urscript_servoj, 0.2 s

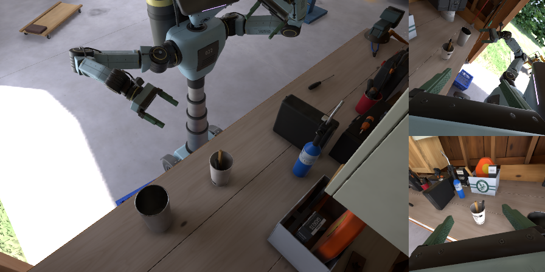R joints 64 118 -47 120 -43 40 -33, 368 -434 377, 80 41 -43, 48 -88 6, 110. L joints 99 27 -38 92 -59 88 15, 358 38 533, -6 -84 -54, -93 -16 34, 110. Torso joints 402. Camera 932 -762 1066, -46 41 -79, 66 75 0
servoj([1.1171, 2.0643, -0.8208, 2.0939, -0.7455, 0.7054, -0.5816]) # right
rq_move(0) # right
servoj([1.7333, 0.4695, -0.6648, 1.6021, -1.0367, 1.5417, 0.2607]) # left
rq_move(0) # left
set_torso([0.402])

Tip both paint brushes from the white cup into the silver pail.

servoj([1.0820, 2.0363, -0.9586, 2.1871, -0.8170, 0.4703, -0.5892]) # right
